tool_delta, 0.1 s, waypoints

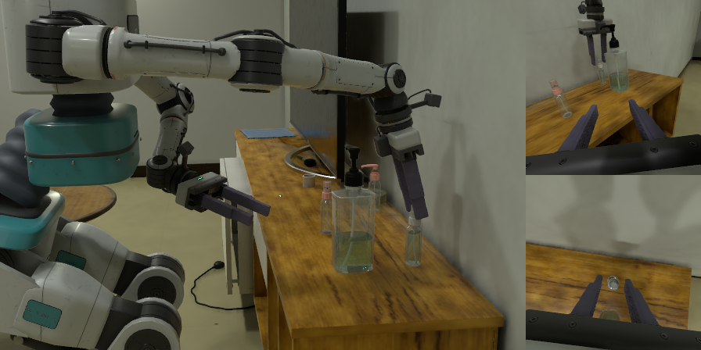R 292 369 1255, 26 96 2, 9 0 -100, 46. L -22 411 1369, 84 26 -47, -48 0 -88, 65. Camera 485, 0 23 97, 100 2 0

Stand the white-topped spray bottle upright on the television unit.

R500500499500500500500 L500500500499499500500
